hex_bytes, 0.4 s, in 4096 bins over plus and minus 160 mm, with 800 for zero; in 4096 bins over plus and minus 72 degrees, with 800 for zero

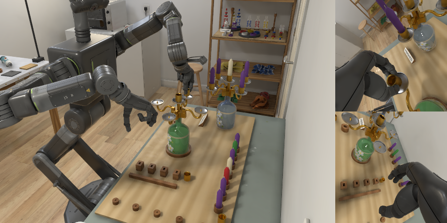R -106 517 858, 0 100 0, 87 1 49, 64, tips 15 7 125, 24 86 126, 6 86 126, -10 41 66, -21 39 60. L 79 536 1187, -3 100 -5, -36 -5 -93, 19, tips 15 -28 124, 24 -62 125, 7 -64 125, -10 -43 56, -22 -42 51. Base. Camera 1571, -1 48 88, 100 2 0

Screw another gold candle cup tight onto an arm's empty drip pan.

8008008008008008005378008008008008008008008008008008008008008008007FD7FB840800800800F4D800800800800800800800800800800800800800800800800800800
